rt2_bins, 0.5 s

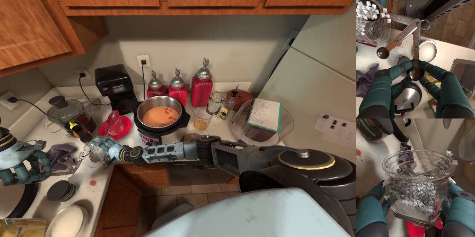R 526 202 118, 61 75 -26, 44 -5 90, 104, tips 18 -59 132, 19 61 131, -19 58 132, -19 -57 131. L 432 349 249, -29 3 -96, -94 18 29, 13, tips 19 14 131, 19 -15 131, -19 -16 131, -19 15 131. Base. Head -25 49. Camera 127 -29 678, 59 -28 -76, -42 -91 0

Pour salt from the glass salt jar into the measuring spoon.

0 120 125 129 138 121 122 51 128 128 128 128 128 128 128 128 128 128 128 128 116 132 132 134 132 128 255 128 128 128 128 128 128 128 128 128 128 128 128 128 128 128 128 128
